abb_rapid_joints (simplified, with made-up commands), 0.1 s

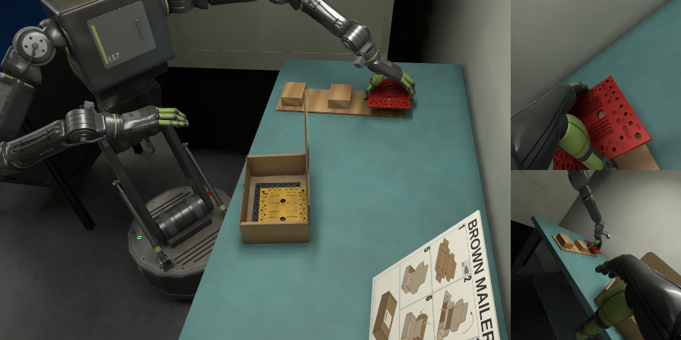R joints 25 52 -37 131 86 -47 -28, 335 -48 1004, 10 47 -88, 17 86 48, 96, tips 15 -12 123, 21 101 126, 4 106 125, -12 106 121, -28 104 102. L joints 76 67 -100 60 67 -35 52, 550 606 887, 7 -2 -100, -78 -62 -4, 96, tips 16 17 119, 21 -119 115, 4 -116 118, -12 -119 114, -28 -112 97. Torso joints 469. Base. Camera 1218 -333 1690, -61 38 -69, 61 78 -11
T_ROB_R: MoveAbsJ [25.5,51.5,-37.3,131.4,86.2,-46.9,-28.3], v10, fine, tool0;
T_ROB_R: g_MoveTo 96.0;
T_ROB_R: Set_thumb [14.9,-12.3,123.0];
T_ROB_R: Set_index [20.9,101.5,125.6];
T_ROB_R: Set_middle [3.9,106.5,125.1];
T_ROB_R: Set_ring [-12.1,106.3,121.5];
T_ROB_R: Set_little [-28.5,104.3,102.3];
T_ROB_L: MoveAbsJ [75.9,66.8,-99.9,60.4,66.6,-35.0,52.3], v10, fine, tool0;
T_ROB_L: g_MoveTo 96.0;
T_ROB_L: Set_thumb [15.7,17.1,118.9];
T_ROB_L: Set_index [20.8,-119.0,115.2];
T_ROB_L: Set_middle [4.0,-116.1,118.4];
T_ROB_L: Set_ring [-12.3,-118.9,114.0];
T_ROB_L: Set_little [-28.3,-111.6,96.9];
Set_torso [468.5];
Set_base [0.0,0.0,0.0];

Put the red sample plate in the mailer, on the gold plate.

T_ROB_R: MoveAbsJ [25.5,51.5,-37.3,131.4,86.1,-47.0,-28.3], v10, fine, tool0;
T_ROB_R: Set_thumb [14.9,-12.3,123.1];
T_ROB_R: Set_index [21.0,105.8,123.9];
T_ROB_R: Set_middle [3.8,106.5,125.4];
T_ROB_R: Set_ring [-12.1,106.4,121.4];
T_ROB_R: Set_little [-28.5,104.4,102.3];
T_ROB_L: MoveAbsJ [75.4,66.7,-100.2,60.8,65.4,-34.6,53.6], v30, fine, tool0;
T_ROB_L: Set_thumb [14.7,-12.9,125.9];
T_ROB_L: Set_index [20.1,-93.0,123.9];
T_ROB_L: Set_middle [4.0,-103.8,121.3];
T_ROB_L: Set_ring [-11.7,-112.4,116.6];
T_ROB_L: Set_little [-28.3,-109.6,97.9];
